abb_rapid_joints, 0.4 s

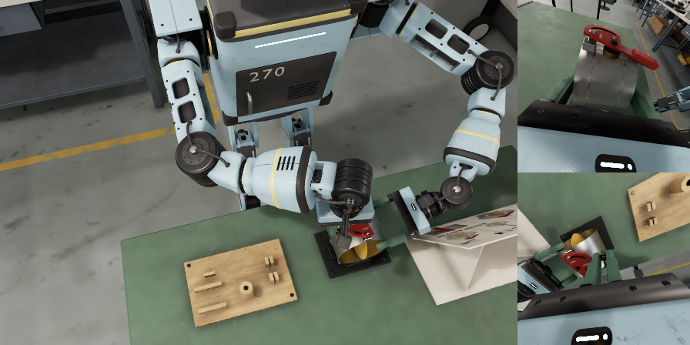R joints 93 6 -72 71 77 -103 -107, 516 -5 200, -2 1 -100, -19 -98 0, 11. L joints 85 45 -99 83 -21 45 -99, 497 109 106, -1 -92 -39, -100 0 1, 90. Torso joints 498. Base. Camera 882 -265 1097, -53 12 -84, 26 97 -2
T_ROB_R: MoveAbsJ [93.4,5.9,-72.1,70.7,76.9,-103.0,-107.2], vmax, fine, tool0;
T_ROB_R: g_MoveTo 10.8;
T_ROB_L: MoveAbsJ [85.1,44.6,-99.0,82.7,-20.8,45.3,-99.0], vmax, fine, tool0;
T_ROB_L: g_MoveTo 89.9;
Set_torso [497.7];
Set_base [0.0,0.0,0.0];

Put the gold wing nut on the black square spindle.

T_ROB_R: MoveAbsJ [94.8,-3.1,-73.6,61.1,76.1,-100.5,-124.0], vmax, fine, tool0;
T_ROB_R: g_MoveTo 0.0;
T_ROB_L: g_MoveTo 79.9;
